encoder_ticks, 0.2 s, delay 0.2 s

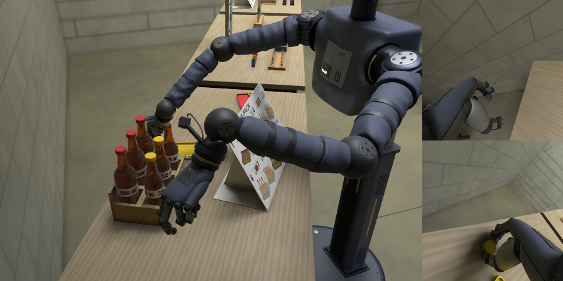R joints 74 30 -120 48 65 -63 117, 634 -422 14, 0 0 -100, 21 -98 0, 25, tips 15 26 124, 23 66 125, 6 66 125, -10 40 63, -21 40 57. L joints 70 34 -43 63 36 -82 35, 726 363 313, 0 0 -100, -93 -37 0, 44, tips 15 -17 125, 24 -76 126, 7 -77 125, -10 -40 66, -21 -39 59. Torso joints 802. Base. Camera 862 958 903, -27 -79 -54, -94 34 -2
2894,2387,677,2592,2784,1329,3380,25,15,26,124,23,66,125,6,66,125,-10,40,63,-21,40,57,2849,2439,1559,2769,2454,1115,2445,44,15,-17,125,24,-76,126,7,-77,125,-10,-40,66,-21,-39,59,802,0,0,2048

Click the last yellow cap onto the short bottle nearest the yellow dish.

2902,2393,678,2606,2782,1321,3383,10,16,46,119,22,56,122,6,54,121,-10,40,59,-21,40,53,2849,2439,1559,2769,2454,1115,2445,44,15,-16,125,24,-77,126,7,-77,125,-10,-40,66,-21,-39,60,802,0,0,2048
